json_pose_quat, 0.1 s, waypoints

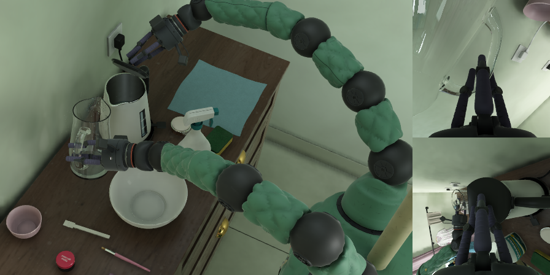R 790 -237 1092, 52 69 -50, 42 -72 -56, 22. L 790 88 1024, 93 28 -23, -35 58 -74, 28. Camera 185 860 2338, 19 -59 -78, -90 -42 10
{"right": {"position": [0.790, -0.237, 1.092], "rotation": [0.363, -0.861, -0.101, -0.342], "gripper": 0.022}, "left": {"position": [0.790, 0.088, 1.024], "rotation": [0.595, -0.426, 0.659, -0.175], "gripper": 0.028}}

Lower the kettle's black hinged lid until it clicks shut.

{"right": {"position": [0.790, -0.222, 1.088], "rotation": [0.280, -0.894, -0.130, -0.326], "gripper": 0.000}, "left": {"position": [0.776, 0.070, 0.964], "rotation": [0.576, -0.514, 0.604, -0.197], "gripper": 0.000}}
